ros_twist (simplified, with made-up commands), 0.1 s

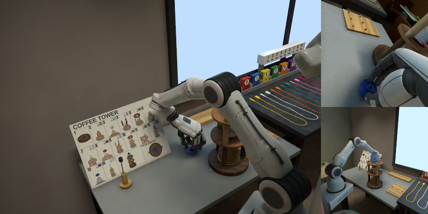R 566 -212 40, -1 0 -100, -87 -50 1, 29, tips 21 41 177, 34 91 178, 9 91 178, -14 57 94, -30 55 85. Base. Camera -84 663 935, 59 -62 -52, -75 -66 -7

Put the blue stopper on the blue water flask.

twist: {linear: {x: -0.001, y: 0.000, z: -0.019}, angular: {x: 0.00, y: 0.00, z: 0.00}}
gripper: {position: 0.029}
thumb: {thumb_x: 0.000, thumb_y: 0.000, thumb_z: 0.000}
index: {index_x: 0.000, index_y: 0.000, index_z: 0.000}
middle: {middle_x: 0.000, middle_y: 0.000, middle_z: 0.000}
ring: {ring_x: 0.000, ring_y: 0.000, ring_z: 0.000}
little: {little_x: 0.000, little_y: 0.000, little_z: 0.000}
cmd_vel: {linear: {x: 0.000, y: 0.000}, angular: {z: 0.00}}
